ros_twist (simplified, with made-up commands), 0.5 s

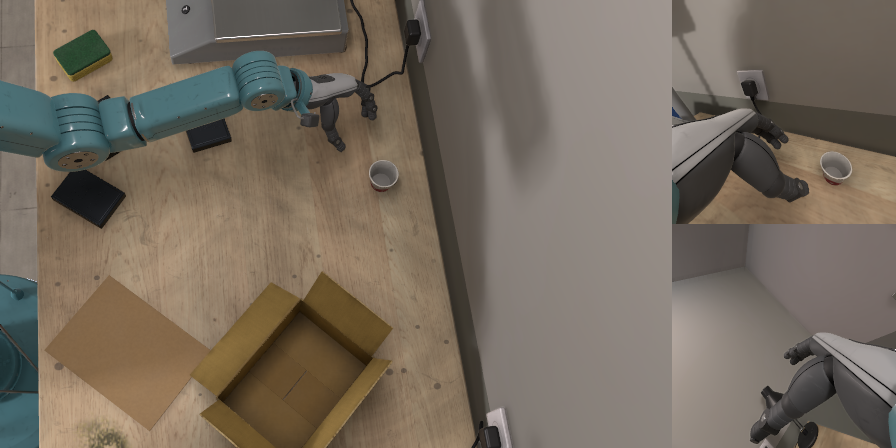R 483 -105 479, 34 94 7, 92 -35 20, 96, tips 15 -12 123, 21 106 124, 4 106 125. L 373 745 92, 54 4 -84, 6 -100 0, 63, tips 15 -8 125, 21 -85 126, 4 -86 125. Camera 684 218 1278, -17 30 -94, 74 67 8

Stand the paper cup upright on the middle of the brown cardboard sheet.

right_twist: {linear: {x: 0.000, y: 0.000, z: 0.000}, angular: {x: 0.00, y: 0.00, z: 0.00}}
right_gripper: {position: 0.096}
right_thumb: {thumb_x: 0.000, thumb_y: 0.000, thumb_z: 0.000}
right_index: {index_x: 0.000, index_y: 0.000, index_z: 0.000}
right_middle: {middle_x: 0.000, middle_y: 0.000, middle_z: 0.000}
left_twist: {linear: {x: 0.101, y: -0.013, z: -0.022}, angular: {x: 0.00, y: 0.00, z: 0.00}}
left_gripper: {position: 0.063}
left_thumb: {thumb_x: 0.000, thumb_y: 0.000, thumb_z: 0.000}
left_index: {index_x: 0.000, index_y: 0.000, index_z: 0.000}
left_middle: {middle_x: 0.000, middle_y: 0.000, middle_z: 0.000}
